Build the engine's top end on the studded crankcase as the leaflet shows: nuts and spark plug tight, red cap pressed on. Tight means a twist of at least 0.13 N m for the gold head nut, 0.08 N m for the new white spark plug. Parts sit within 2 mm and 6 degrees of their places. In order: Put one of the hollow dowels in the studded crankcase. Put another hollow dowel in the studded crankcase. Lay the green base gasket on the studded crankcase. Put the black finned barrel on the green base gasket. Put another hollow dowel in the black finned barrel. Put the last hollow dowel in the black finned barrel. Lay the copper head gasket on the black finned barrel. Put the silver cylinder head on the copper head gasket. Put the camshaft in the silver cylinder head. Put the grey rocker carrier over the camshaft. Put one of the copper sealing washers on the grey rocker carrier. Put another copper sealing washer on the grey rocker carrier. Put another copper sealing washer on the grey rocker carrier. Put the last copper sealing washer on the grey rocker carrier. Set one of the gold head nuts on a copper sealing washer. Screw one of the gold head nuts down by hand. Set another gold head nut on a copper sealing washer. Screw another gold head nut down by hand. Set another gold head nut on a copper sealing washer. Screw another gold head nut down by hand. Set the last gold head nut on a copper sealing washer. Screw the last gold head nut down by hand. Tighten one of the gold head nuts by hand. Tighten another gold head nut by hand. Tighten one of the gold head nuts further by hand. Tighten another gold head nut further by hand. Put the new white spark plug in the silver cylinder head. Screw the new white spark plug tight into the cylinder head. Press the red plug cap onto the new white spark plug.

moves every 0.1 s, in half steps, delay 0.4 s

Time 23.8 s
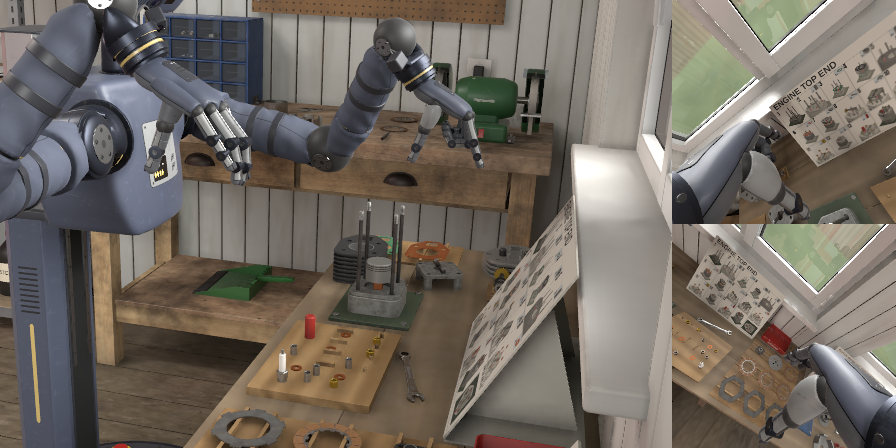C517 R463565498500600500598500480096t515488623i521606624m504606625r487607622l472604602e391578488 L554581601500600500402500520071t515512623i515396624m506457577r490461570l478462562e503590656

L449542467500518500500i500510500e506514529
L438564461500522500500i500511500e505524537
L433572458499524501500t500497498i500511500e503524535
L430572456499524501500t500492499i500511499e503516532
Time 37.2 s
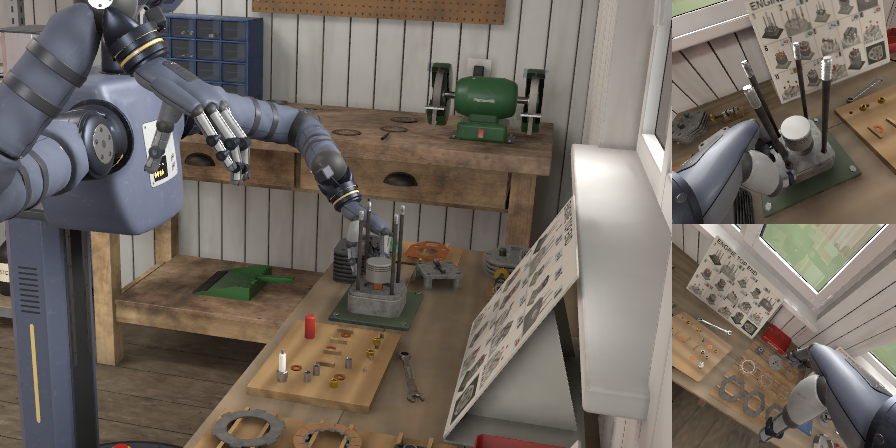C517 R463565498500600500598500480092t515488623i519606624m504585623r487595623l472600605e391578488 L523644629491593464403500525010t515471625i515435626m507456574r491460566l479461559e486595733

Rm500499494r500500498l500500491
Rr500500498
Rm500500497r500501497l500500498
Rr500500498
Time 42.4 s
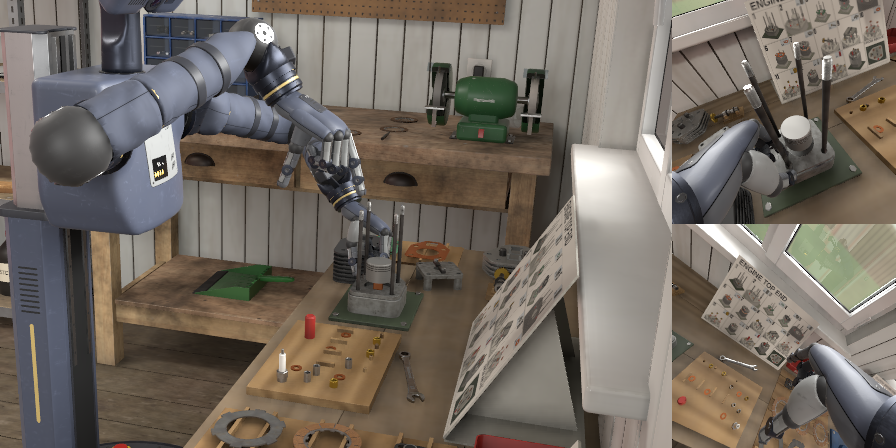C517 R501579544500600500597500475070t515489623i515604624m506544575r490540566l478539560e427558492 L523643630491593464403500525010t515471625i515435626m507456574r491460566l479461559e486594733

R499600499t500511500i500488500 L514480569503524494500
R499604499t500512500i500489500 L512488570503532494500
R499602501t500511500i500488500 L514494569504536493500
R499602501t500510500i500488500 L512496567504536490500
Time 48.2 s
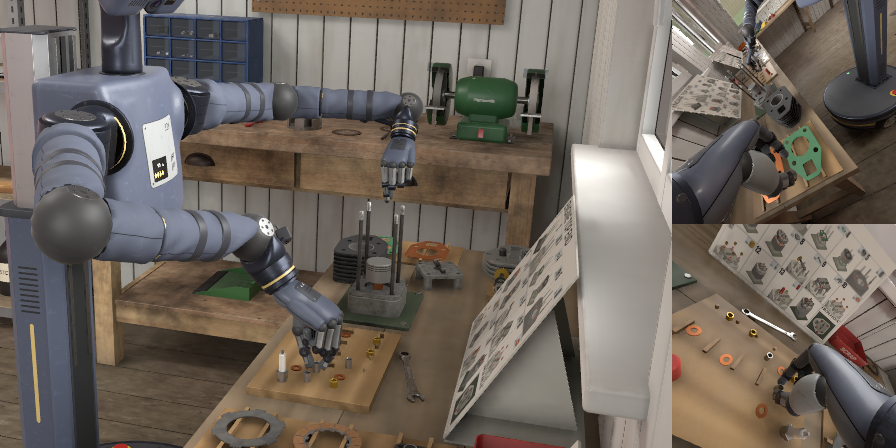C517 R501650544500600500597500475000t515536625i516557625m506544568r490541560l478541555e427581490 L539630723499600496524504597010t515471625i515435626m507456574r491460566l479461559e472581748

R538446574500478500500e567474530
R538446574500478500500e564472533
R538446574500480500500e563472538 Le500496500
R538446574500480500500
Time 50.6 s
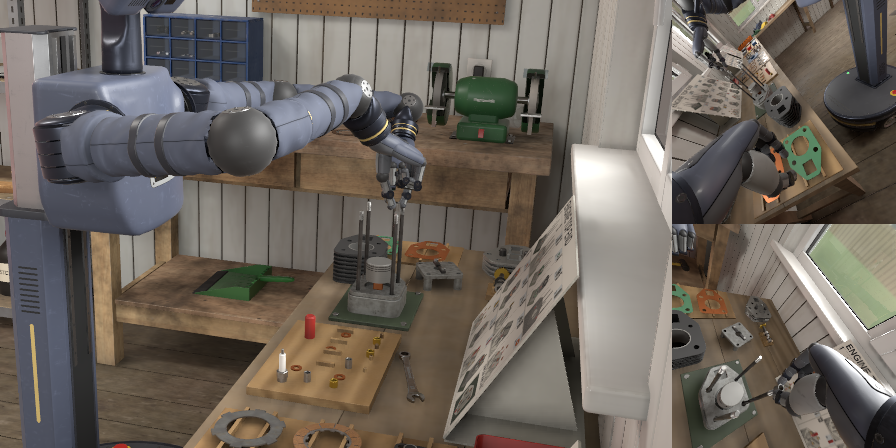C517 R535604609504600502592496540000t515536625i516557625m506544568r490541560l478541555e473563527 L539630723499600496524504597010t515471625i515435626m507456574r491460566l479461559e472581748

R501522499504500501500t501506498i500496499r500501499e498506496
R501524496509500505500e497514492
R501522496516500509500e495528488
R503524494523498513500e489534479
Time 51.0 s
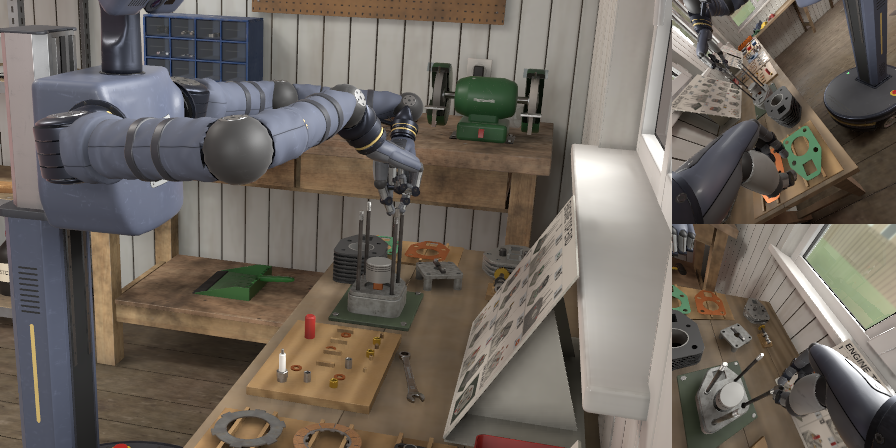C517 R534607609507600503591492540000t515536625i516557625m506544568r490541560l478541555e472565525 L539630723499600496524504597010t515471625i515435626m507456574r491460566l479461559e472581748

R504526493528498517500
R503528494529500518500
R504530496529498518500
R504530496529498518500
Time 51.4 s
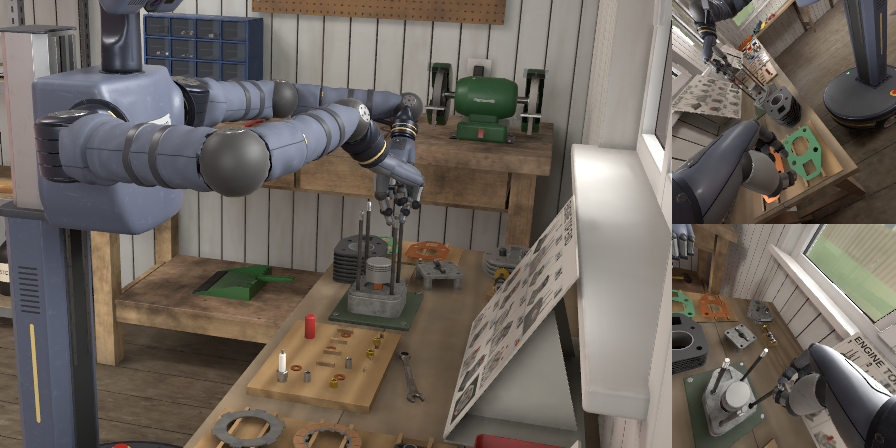C517 R534612609500599515592494539000t516537624i516558626m506544568r490542560l478540555e471570522 L539631723499600496524504597010t515471625i515435626m507456574r491460566l479461559e472580748

R503532494526500516500
R503538494519500512500
R501548499510500507500
R500560500
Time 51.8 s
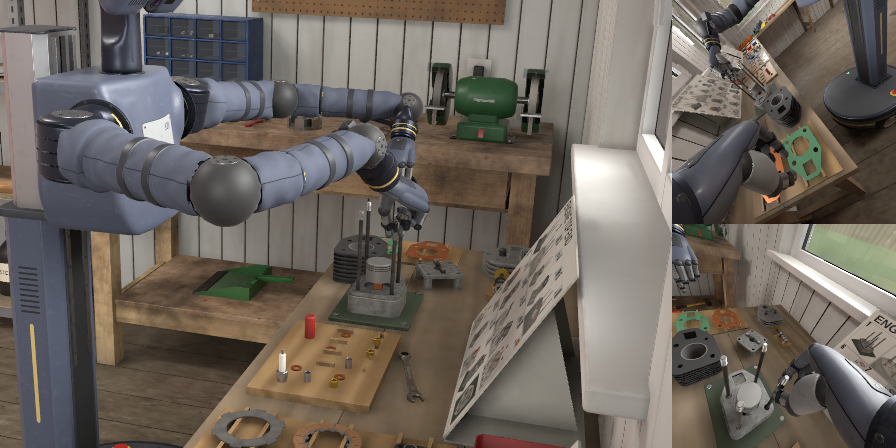C517 R535618609486592536592498540000t516536624i516558626m506544568r490542560l478540555e468580519 L539630723499600496524504597010t515471625i515435626m507456574r491460566l479461559e472580748

R500566500t499505499
R500564500e496524502
R500552500497500497500
R499538501493500496500
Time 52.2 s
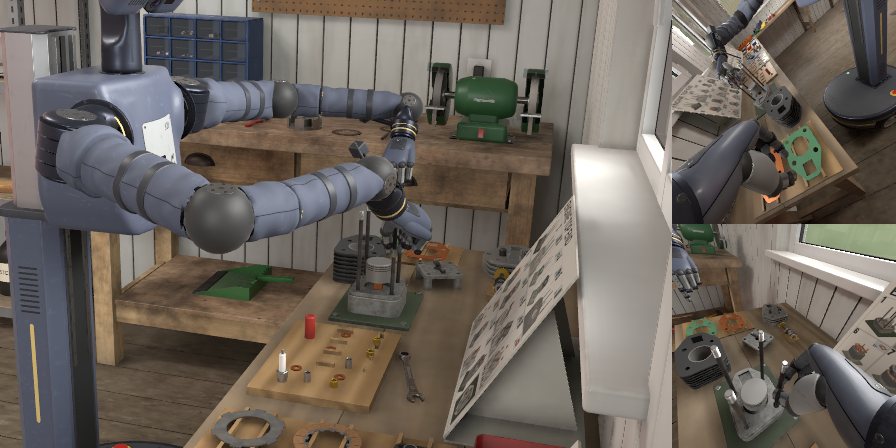C517 R535629608481587544592500539000t516536624i516558626m506544568r490542560l478540555e467589518 L539630723499600496524504597010t515471625i515435626m507456574r491460566l479461559e472580748

R499522501488500495500
R499512501488500495500
R501506501490500496500
R501506501490500496500
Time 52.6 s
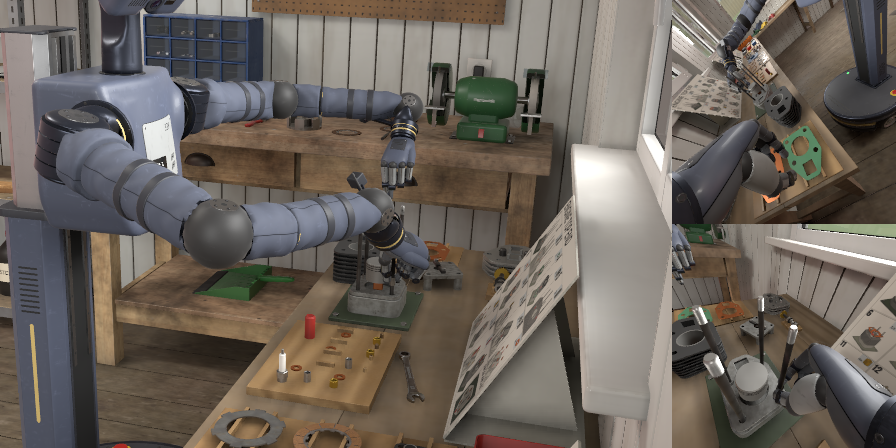C517 R535641608482589542592500540000t515536625i516558626m506544568r490542560l478540555e467593519 L539630723499600496524504597010t515471625i515435626m507456574r491460566l479461559e472581748

R499504501490504496500
R497500503490508496500
R497500500497508497500
R497502497504508501500
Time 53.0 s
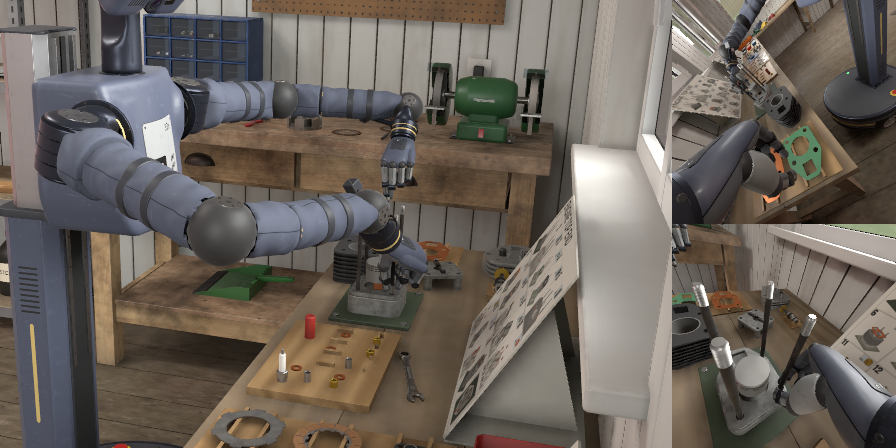C517 R535643609485593535592500540000t515536625i516558626m506544568r490542560l478540555e468592521 L539630723499600496524504597010t515471625i515435626m507456574r491460566l479461559e472581748

R498502496510510504500
R500502494510510504500
R500502497504508501500
R501500501496508499500
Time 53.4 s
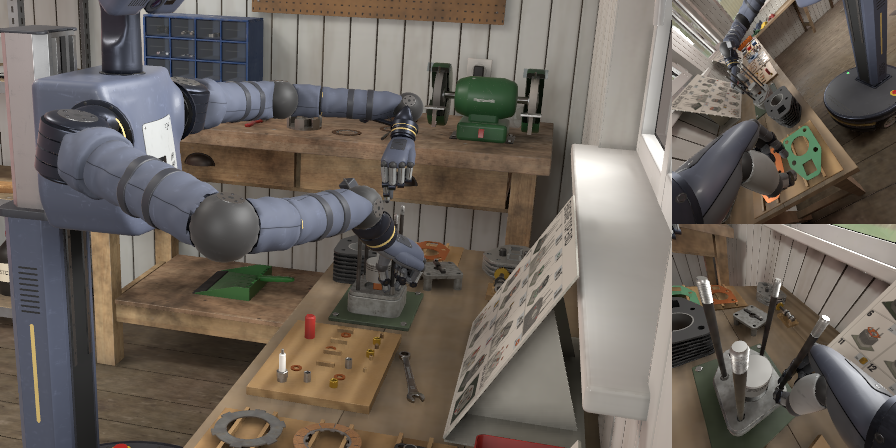C517 R534643609488594533594500534000t515536625i516558626m506544568r490542560l478540555e468591520 L539630723499600496524504597010t515471625i515435626m507456574r491460566l479461559e472581748

R500500503491510498500
R500500503491510498500
R499500501499508499500
R499500499504508501500
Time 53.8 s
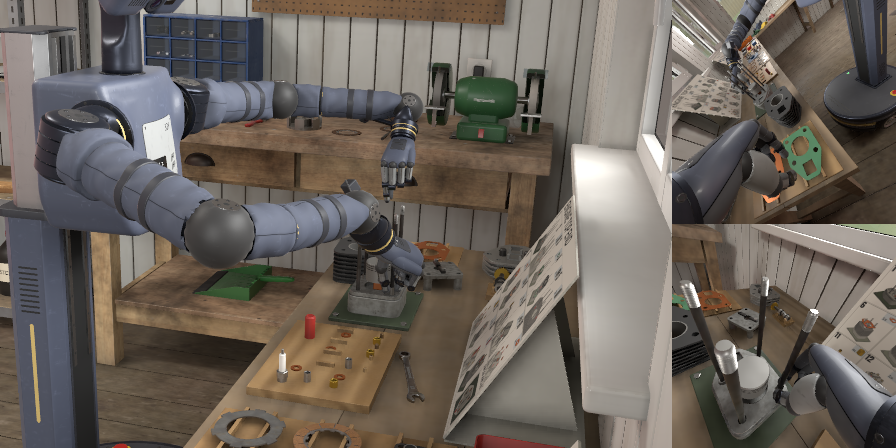C517 R535644608489592537596500527000t515536625i516558626m506544568r490542560l478540555e467592520 L539630723499600496524504597010t515471625i515435626m507456574r491460566l479461559e472581748

R500502497504506501500
hold
hold
hold
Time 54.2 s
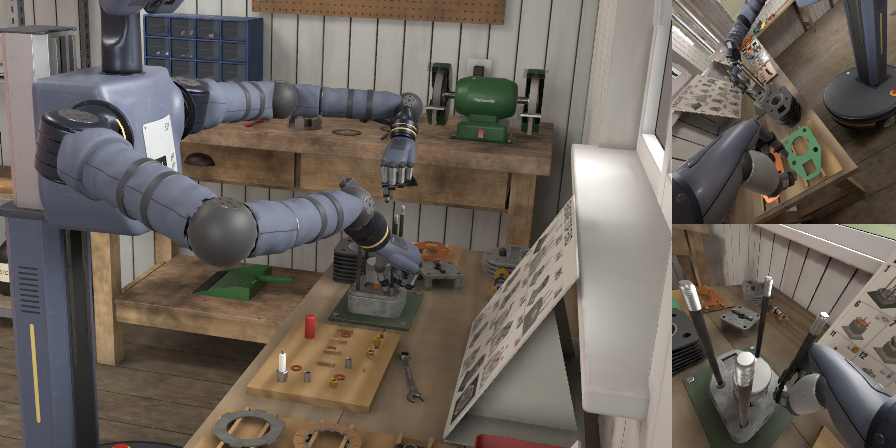C517 R534644609492593536598500520000t515536625i516558626m506544568r490542560l478540555e467593520 L539630723499600496524504597010t515471625i515435626m507456574r491460566l479461559e472581748

Rt500502499i500497499
Rt501500500i500500501
Rt500498500i500502500
Rt500497500i500503500
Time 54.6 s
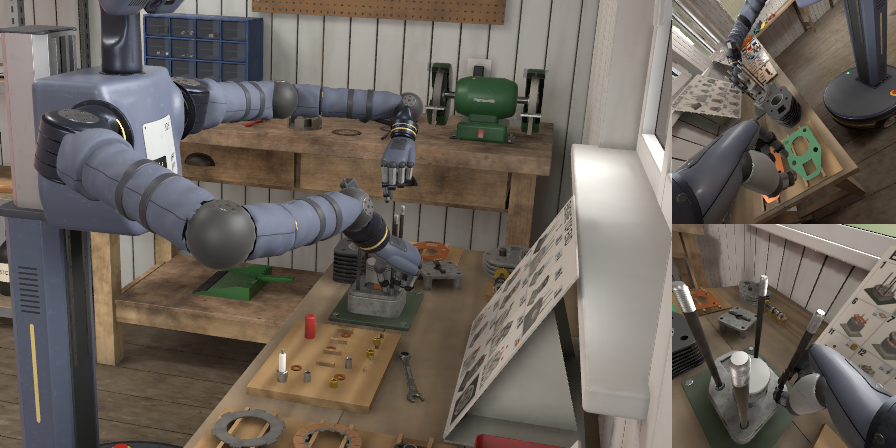C517 R535644609493593536598500520000t515536625i516558626m506544568r490542560l478540555e467593520 L539630723499600496524504597010t515471625i515435626m507456574r491460566l479461559e472581748

Rt500496500i500504499
Rt500495500i499505500m500500502r500499502l500500501
Ri499504500m500499503r500498503l500500502
Rm500500505r500498503
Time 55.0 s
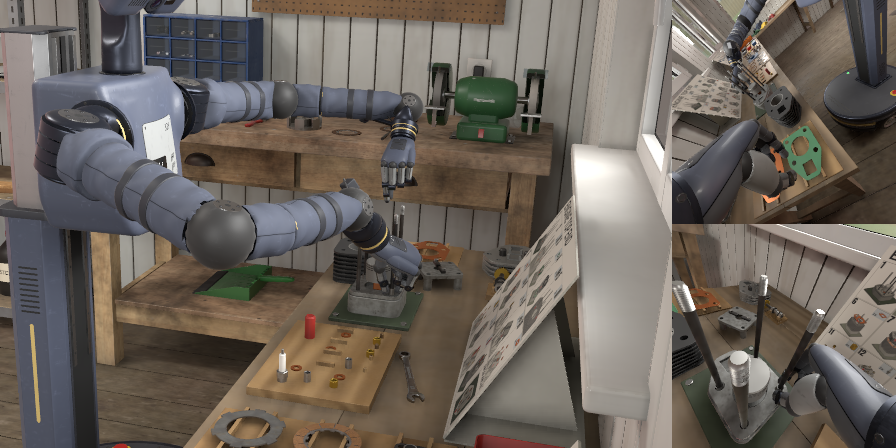C517 R535644608493593536598500520003t515534625i516559626m506544567r490542560l478540555e467593520 L539630723499600496524504597010t515471625i515435626m507456574r491460566l479461559e472581748

Rm500499503r500499503l500500502
Rm500500502
Rm500500502r500500502l500500502
Rr500500502l501499502
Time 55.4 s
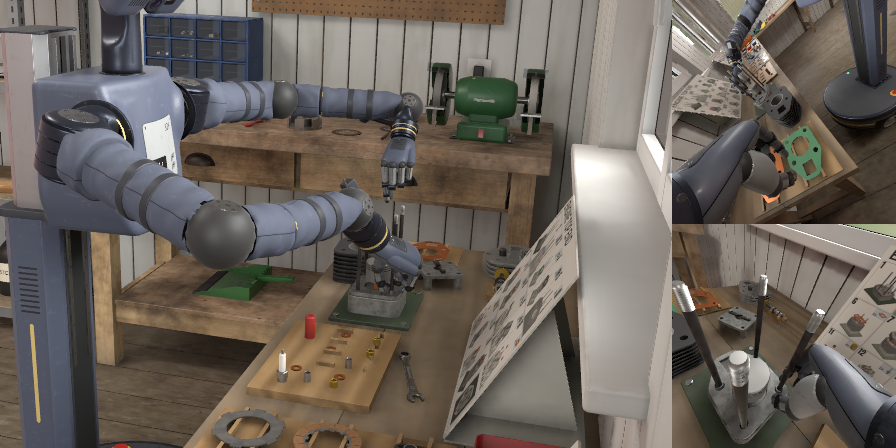C517 R535644608493593536598500520009t515530625i515564626m506543571r490540562l478540556e467593520 L539630723499600496524504597010t515471625i515435626m507456574r491460566l479461559e472581748

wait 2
Lt500501500i500498500
Lt500510502i499488502
Lt500524502i499474502
Lt500533500i499465499
Lt500532497i501472496
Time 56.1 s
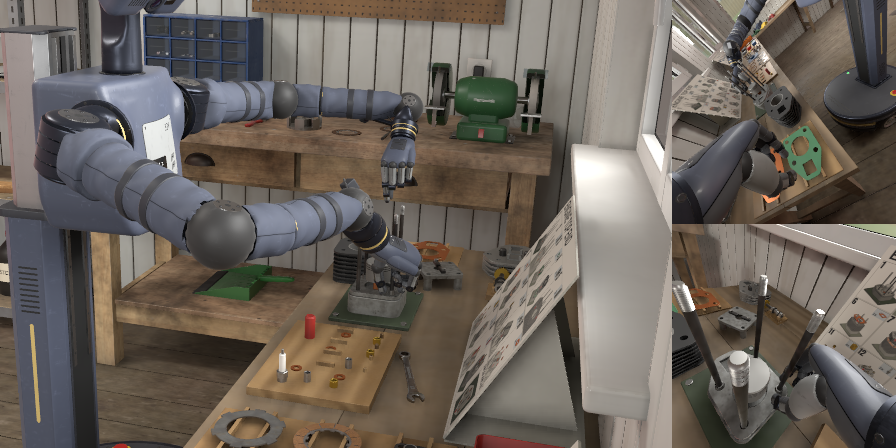C517 R535644608493593536598500520010t515529625i515565626m507543574r490540566l479539559e467593520 L539630723499600496524504597010t515471625i515435626m507456574r491460566l479461559e472581748

Li501484496
hold
hold
hold
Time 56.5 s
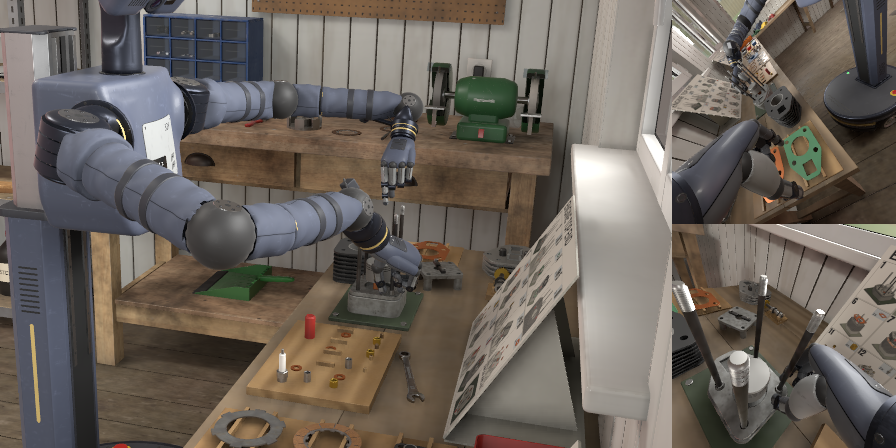C517 R535644608493593536598500520010t515529625i515565626m507543574r490540566l479539559e467593520 L539630723499600496524504597059t515503626i514401626m507456574r491460566l479461559e472581748

R500486497e500484494 L500494500t500488501i500508501
R500472492 L500496500t500484501i500511502
R504468474 L500530500t500485499i500512501
R507470453 L500568500t500490493i500513492
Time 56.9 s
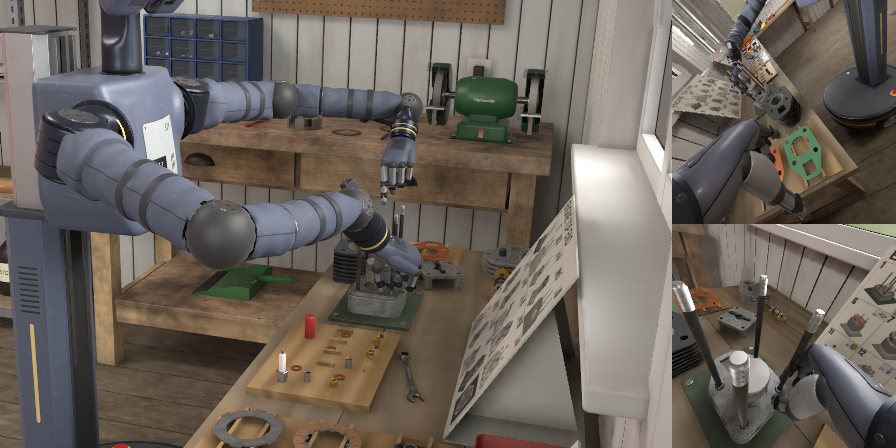C517 R535644608493593536598500520010t515529625i515565626m507543574r490540566l479539559e467593520 L539630723499600496524504597072t515512623i515394624m507456574r491460566l479461559e472581748

R507472436497502500500 L500582500t501489486i500512490
R497478425494506500500 L500580500t501490484i501512483
R486484414492510500500 L500560500t501490489i501510489
R478488408489514501500e451474450 L499538499t501488494i501510493
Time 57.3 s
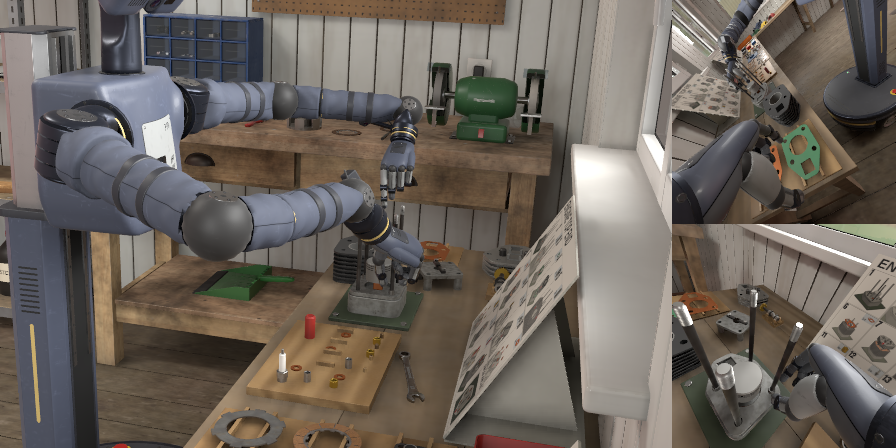C517 R535638603493593536598500519010t515529625i515565626m507543574r490540566l479539559e465589516 L539637723499600496524504597046t515494622i515410624m507456574r491460566l479461559e472583747

R475490405487516502500 L499518499t501490498i501510498
R475492405487516502500 Lt501489499i502512499
R477492404486514501500 Li501505500
R477492404486514501500 Li500505500
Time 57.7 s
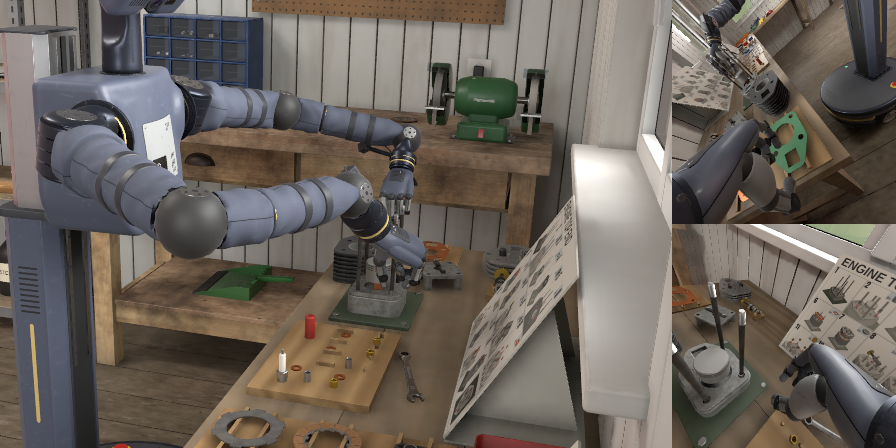C517 R533634584496595531599501512010t515529625i515565626m507543574r490540566l479539559e456584506 L539651723499600496524504597025t516481607i516425608m507456574r491460566l479461559e473588746

R478490405486514501500 Li500501500
R478490405486514501500e445484472 Lt499505499i500503499m500500499r500500499l500499499
R477492406487514502500e443484473 Lt500502500i500502500m500500501r499500500l500499500
R475494405487516502500e449488479 Li500501500m499500500
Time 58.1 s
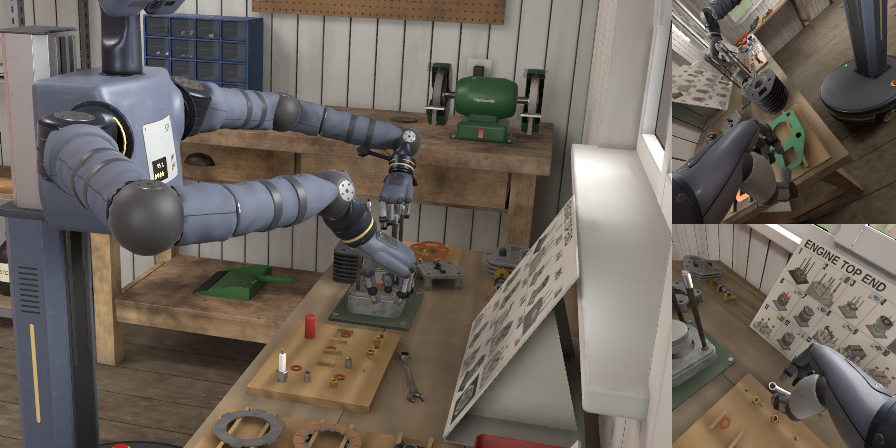C517 R528632562498598522600502500010t515529625i515565626m507543574r490540566l479539559e444581497 L539652723499600496524504597010t517470606i518435608m507456574r491460566l479461559e473588746

R477494404486516501500e448490480 Lt500497500i500502500m500500498r500500498l500500499
R477490406487514499500 Lt500499500i500501500m499500500r500500501l500500501
R477492412489514501500 Lt500498499i500503499m500500499r500500499l500500499
R480494420489512501500 Lt500498500i500499500m500500502r500500501l501500501
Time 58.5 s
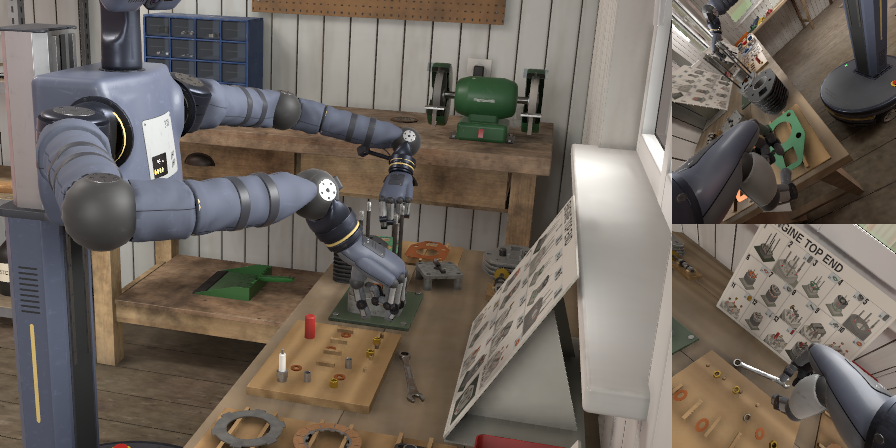C517 R523630540499599512599502488010t515529625i515565626m507543574r490540566l479539559e432578492 L539652723499600496524504597010t517472606i518437607m506456574r490460566l479461559e474587746

R487496440490510502500 Li500501500m501500500l501500500
R492496461494506500500 Li500499501m500500501l500500501
R496496480497502500500
hold
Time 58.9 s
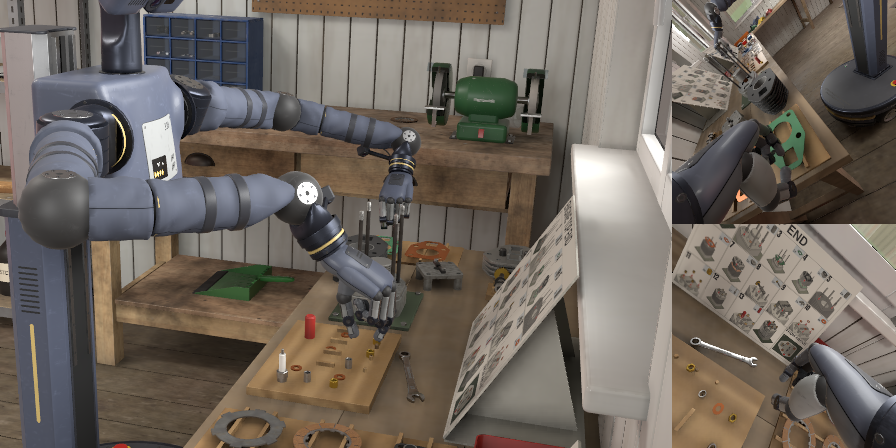C517 R518629520500600503598500478010t515529625i515565626m507543574r490540566l479539559e421577489 L539651723499600496524504597007t517470606i518439607m506456573r490460565l478461559e473587746

R500500500
hold
hold
hold
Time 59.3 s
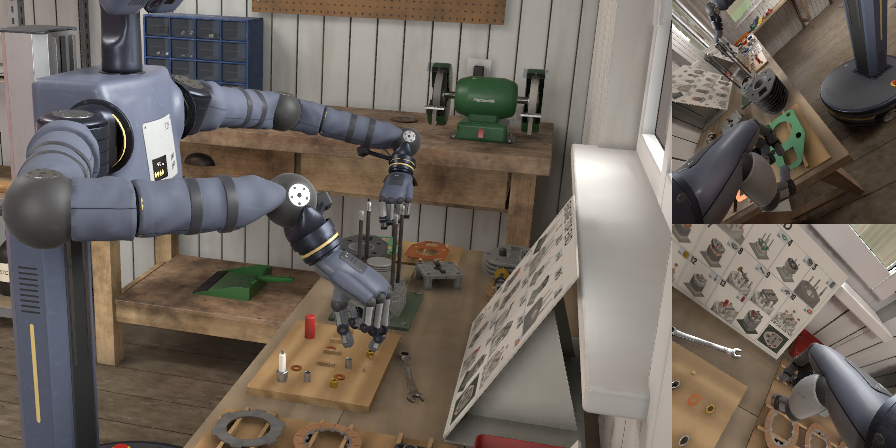C517 R517628515500600500597500475010t515529625i515565626m507543574r490540566l479539559e419577488 L539652723499600496524504597006t517469606i518438608m506456574r490460566l478461560e473587746

L501508501500502500500
L503518500
L503524500
L500524500
L500518500
L500514500
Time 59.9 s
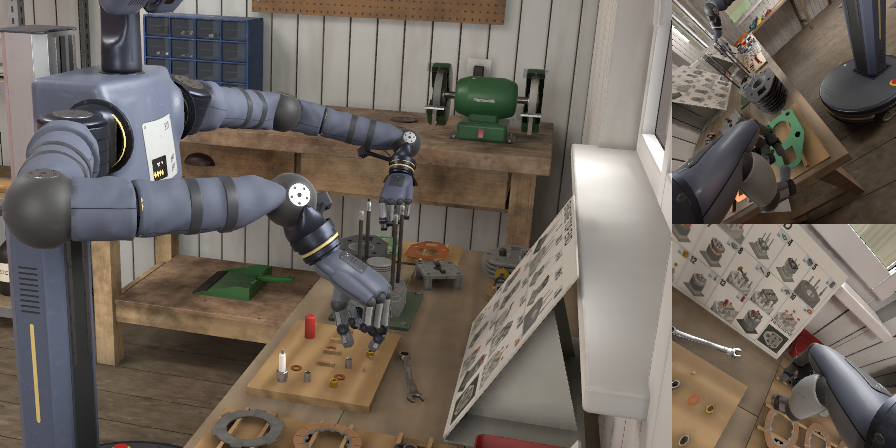C517 R517628515500600500597500475010t515529625i515565626m507543574r490540566l479539559e419577488 L539654723499600496525504597006t517469606i518438608m506456574r490460566l478461560e474588745

hold
L500502500
hold
hold
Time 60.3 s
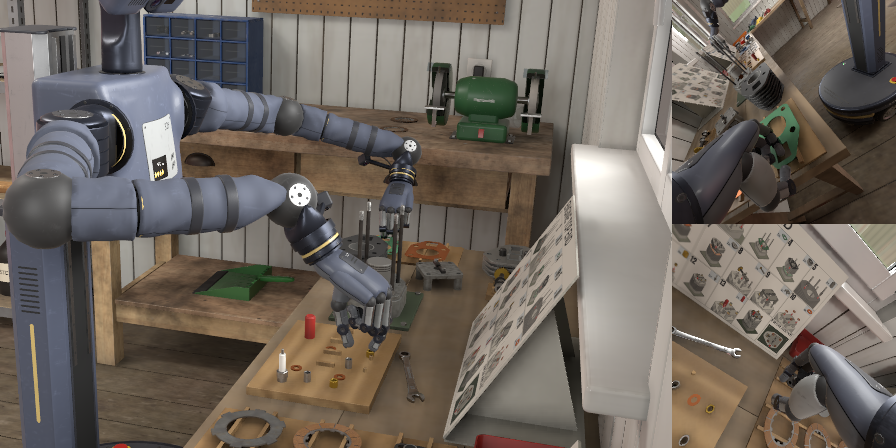C517 R517628515500600500597500475010t515529625i515565626m507543574r490540566l479539559e419577488 L539658723499600496525504597006t517469606i518438608m506456574r490460566l478461560e475590744

Lt500496501i500504500
Li500505500
Lt500496500i500505500
Li501505500
Lt501498500i501505500
Lt500498500i501506500
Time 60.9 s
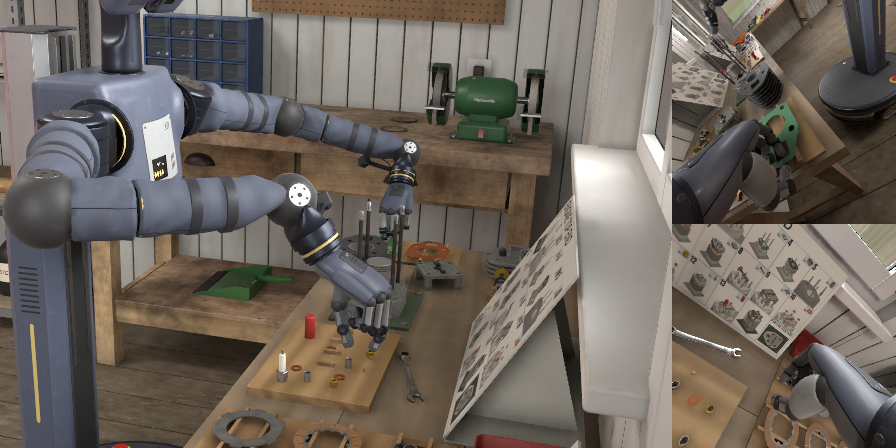C517 R517628515500600500597500475010t515529625i515565626m507543574r490540566l479539559e419577488 L539658723499600496525504597004t517467606i518439608m506456574r490460566l478461560e475590744

Lt500502500i500502499
Lt500498498i500504497m500500499r500500499l501500499
Lm500500497r500500497l501500498
Lt501495498i501504498l501500497
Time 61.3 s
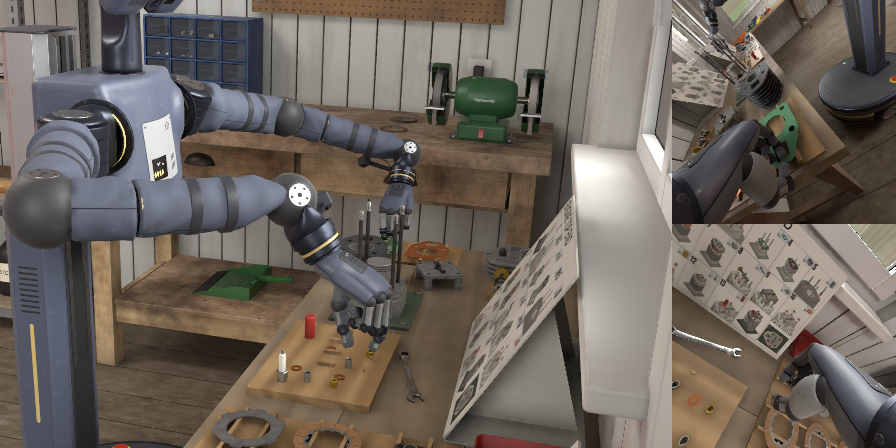C517 R517628515500600500597500475010t515529625i515565626m507543574r490540566l479539559e419577488 L539658723499600496525504597000t518464607i519445609m506456574r490460566l478461560e475590744

Lm500500497r500500497
Lm500500497r500499498l500500498
Lr500499498l500499498
hold
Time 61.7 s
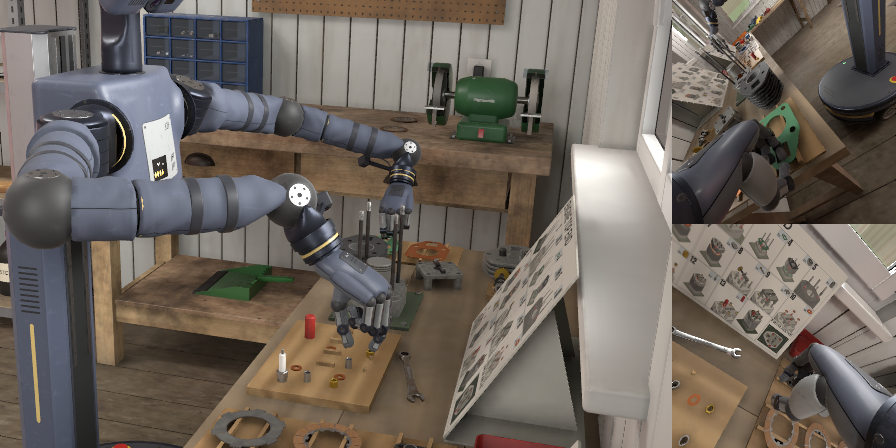C517 R517628515500600500597500475010t515529625i515565626m507543574r490540566l479539559e419577488 L539658723499600496525504597000t517464606i519446608m506456572r490460564l479461558e475590744

hold
L500490500
L500476500
L500460500
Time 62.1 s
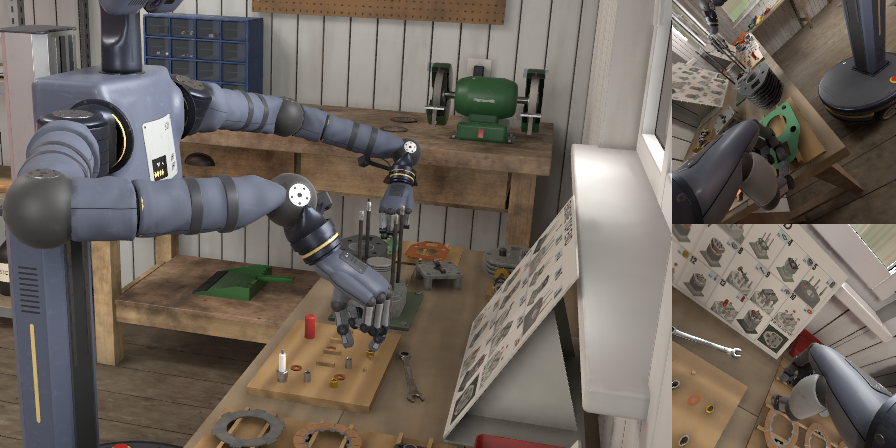C517 R517628515500600500597500475010t515529625i515565626m507543574r490540566l479539559e419577488 L539658723499600496525504597000t518464606i519446608m506456569r490459561l479460555e475590744

L500452500499500499500
L500456500
L500466500
L500482500
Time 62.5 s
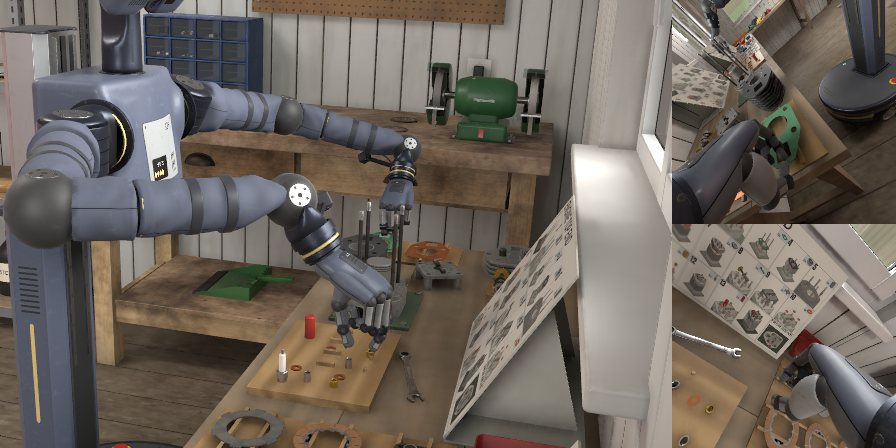C517 R517628515500600500597500475010t515529625i515565626m507543574r490540566l479539559e419577488 L539653723499600496525504597000t518463606i519446608m506456569r490459561l479460555e474589745

L500494500
hold
hold
L500482500
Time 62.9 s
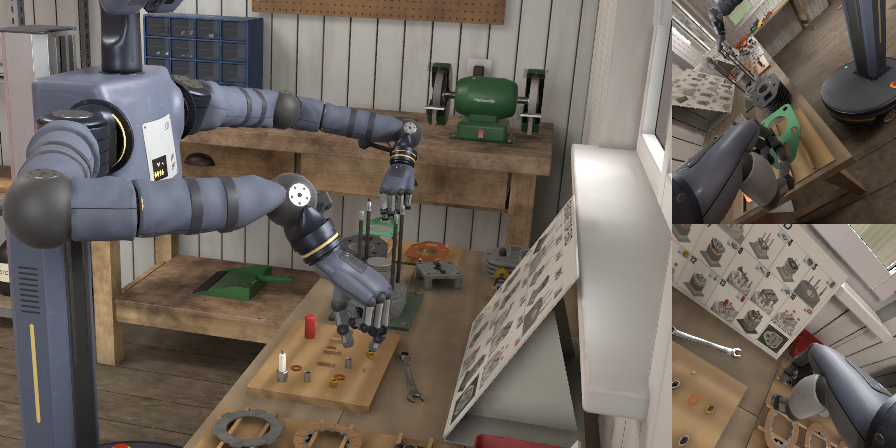C517 R517628515500600500597500475010t515529625i515565626m507543574r490540566l479539559e419577488 L539646723499600496525504597000t518463606i519446608m506456569r490459561l479460555e473586746

L498462493
L497452465
L494452432499500501500
L496450415497500503500e500484500
L495448410496500502500e506486497
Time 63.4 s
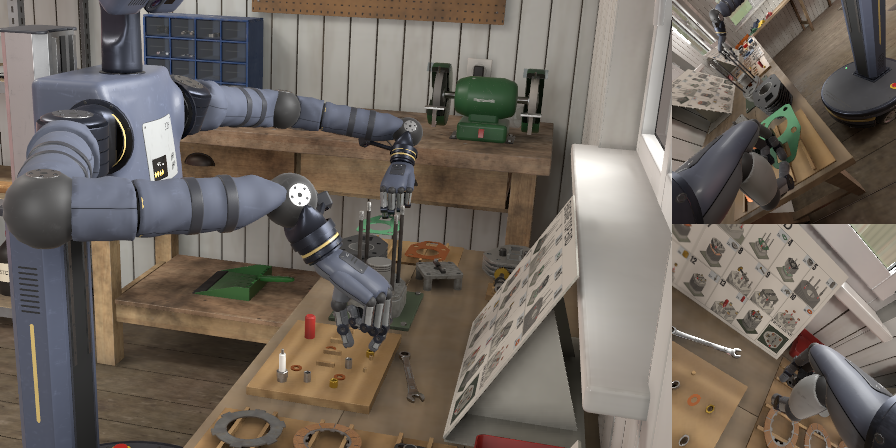C517 R517628515500600500597500475010t515529625i515565626m507543574r490540566l479539559e419577488 L539643723499600496525504597000t518463606i519446608m506456569r490459561l479460555e473585747

L494448408e511486494
L492450410496498502500
L494448408
L494448408496500502500
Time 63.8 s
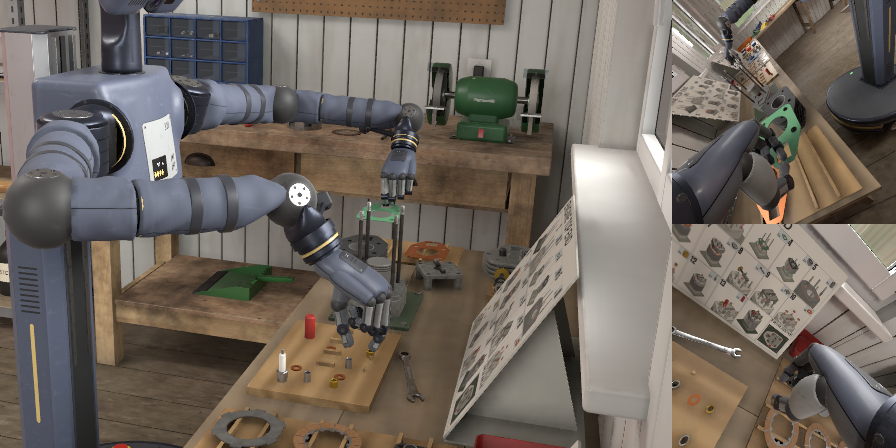C517 R517628515500600500597500475010t515529625i515565626m507543574r490540566l479539559e419577488 L538632707498600495525506597000t518463606i519446608m506456569r490459561l479460555e473582747

L494448408
L494448408497498500500
L494450408497498500500
L494454408496500502500e535484467
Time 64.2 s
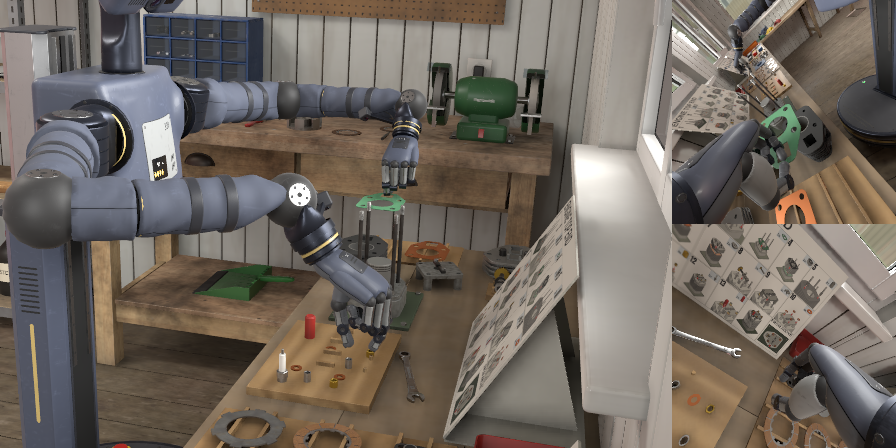C517 R517628515500600500597500475010t515529625i515565626m507543574r490540566l479539559e419577488 L537620687498600493524508597000t518463606i519446608m506456569r490459561l479460555e477580744

L492464404496500502500e536484463
L493474400496498502500e539490457
L493486403
L494496411496498499500
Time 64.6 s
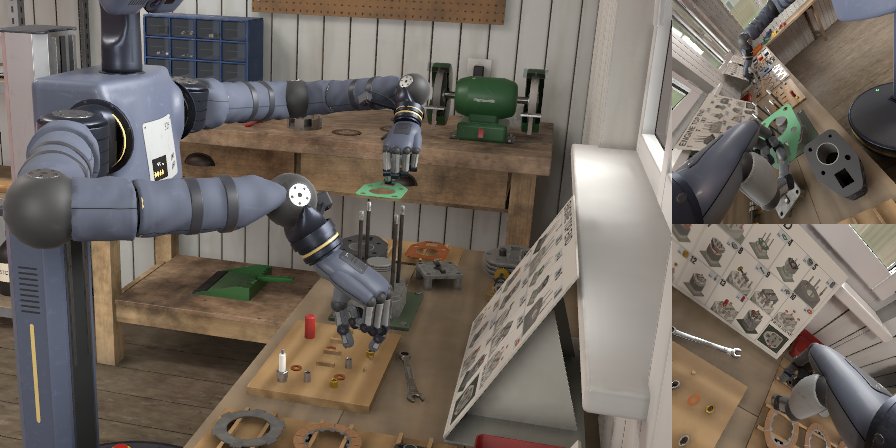C517 R517628515500600500597500475010t515529625i515565626m507543574r490540566l479539559e419577488 L536609666497600491524510597000t518463606i519446608m506456569r490459561l479460555e485578737

L497504435496500499500
L497508462497500500500
L498504485
L498500496
